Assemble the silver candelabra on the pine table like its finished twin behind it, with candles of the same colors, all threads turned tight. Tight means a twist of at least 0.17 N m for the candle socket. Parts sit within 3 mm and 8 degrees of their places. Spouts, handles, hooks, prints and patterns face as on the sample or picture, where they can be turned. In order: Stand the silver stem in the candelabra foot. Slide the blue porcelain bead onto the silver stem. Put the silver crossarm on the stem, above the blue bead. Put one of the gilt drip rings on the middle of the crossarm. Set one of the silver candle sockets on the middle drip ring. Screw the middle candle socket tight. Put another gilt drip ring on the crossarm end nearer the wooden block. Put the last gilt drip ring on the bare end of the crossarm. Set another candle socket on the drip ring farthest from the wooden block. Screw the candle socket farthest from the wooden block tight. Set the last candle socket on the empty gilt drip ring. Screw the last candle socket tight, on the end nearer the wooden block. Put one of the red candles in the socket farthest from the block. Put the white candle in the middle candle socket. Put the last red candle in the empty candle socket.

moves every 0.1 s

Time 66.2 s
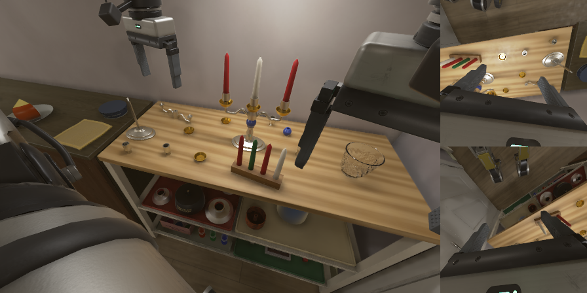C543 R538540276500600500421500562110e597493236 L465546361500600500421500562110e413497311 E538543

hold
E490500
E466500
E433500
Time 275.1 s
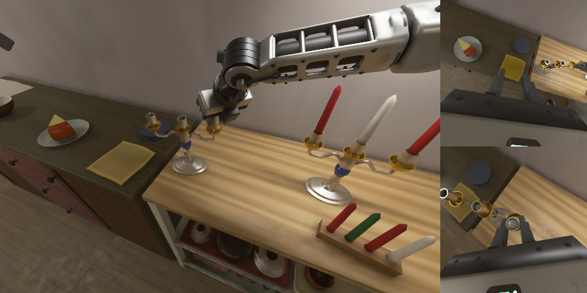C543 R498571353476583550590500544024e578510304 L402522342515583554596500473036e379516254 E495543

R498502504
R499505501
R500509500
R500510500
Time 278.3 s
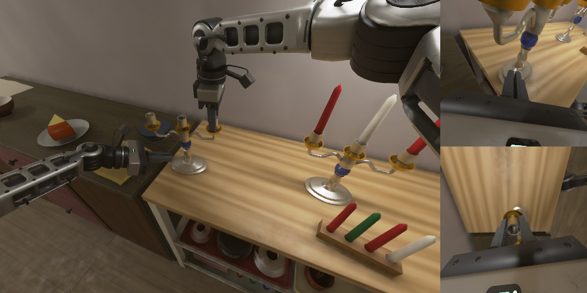C543 R498576353500600500478500402026e552510307 L462609354583541538542500409003e393563268 E495543

R500500501500485500500 L507512504
R500500500500456500500 L504508502
R500500500500447500500 L504507502
R500500500500446500500 L503506502
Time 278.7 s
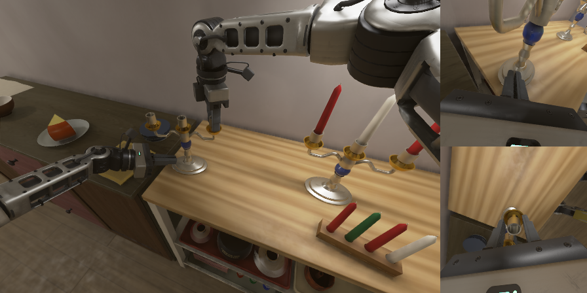C543 R498576353500600500540500408036e553512307 L465613355583541537541500409003e397567270 E495543

R500500500500446500500 L502505502
R500500500500446500500
R500500500500446500500 L501501500
R500500500500446500500
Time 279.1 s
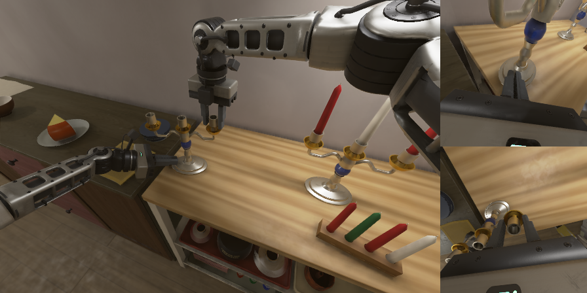C543 R498576353500600500594500466036e554515308 L465614355583541537541500409003e398567270 E495543

R500500500500446500500
R500500500500446500500
R500500500500446500500
R500500500500446500500e500500500
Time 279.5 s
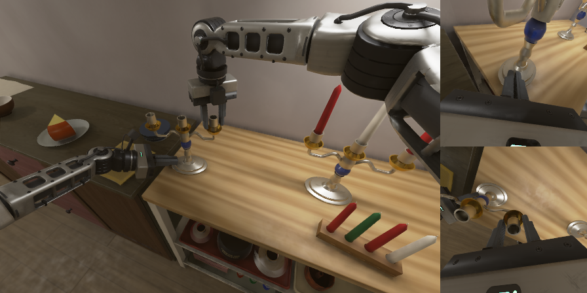C543 R498576353500600500589500546036e554517308 L465614355583541537541500409003e398568270 E495543

R500500500500446500500
R500500500500446500500
R500500500500446500500
R500500500500446500500
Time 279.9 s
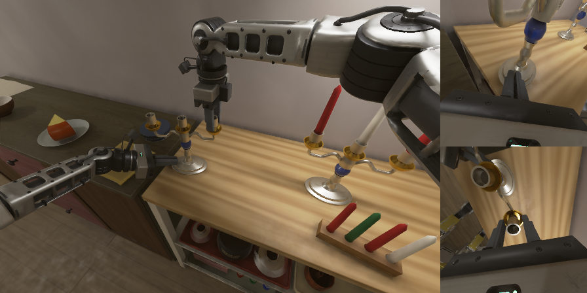C543 R498576353500600500527500596036e554518309 L465614355583541538541500409003e398568270 E495543

R500500500500446500500
R500500500500446500500
R500500500500446500500
R500500500500446500500
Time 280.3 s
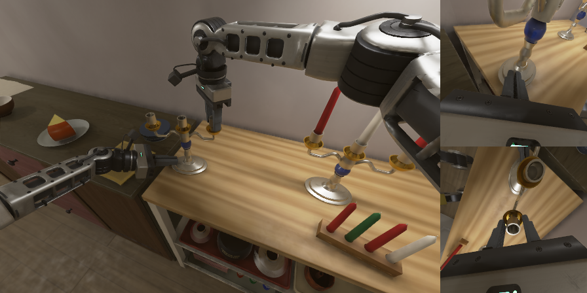C543 R498576353500600500457500590036e555520309 L465614355583541537541500409003e398568270 E495543

R500500500500446500500
R500500500500446500500
R500500500500446500500
R500500500500446500500
